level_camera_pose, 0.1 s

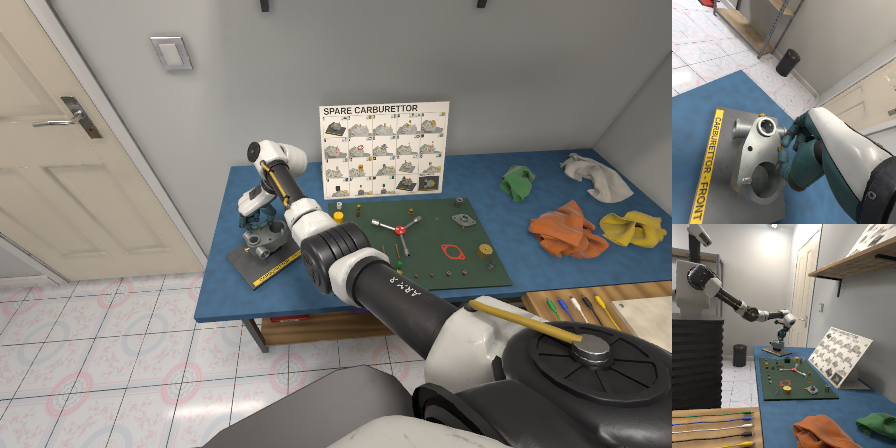R -211 603 497, -2 100 -2, -96 -3 -28, 0, tips 17 36 107, 19 54 108, 7 43 70, -10 40 62, -21 39 57. Base. Head -26 49. Camera 694, 0 76 65, 100 -1 0
R447651374498600498404497472000t500500500i500500500m500500500r500500500l500500500 B500500500 E500500

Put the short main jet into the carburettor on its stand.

R447652374t500503499i500498499 E501500
